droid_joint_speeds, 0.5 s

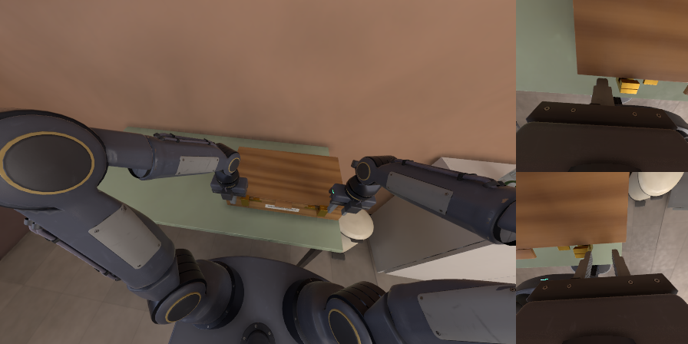R joints -25 6 -21 123 -18 53 15, 339 -212 118, 2 6 -100, 0 -100 -6, 36. L joints -39 16 -24 124 -17 48 28, 337 150 92, 0 0 -100, 0 -100 0, 0. Torso joints 425. Base. Camera 41 13 652, 62 9 -78, 15 -99 0

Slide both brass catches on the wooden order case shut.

[-0.02, -0.13, 0.03, -0.07, 0.07, 0.15, -0.05, 0.64, -0.01, -0.02, 0.00, 0.00, 0.00, 0.02, 0.01, 1.00, 0.001, 0.000, 0.000, 0.001]
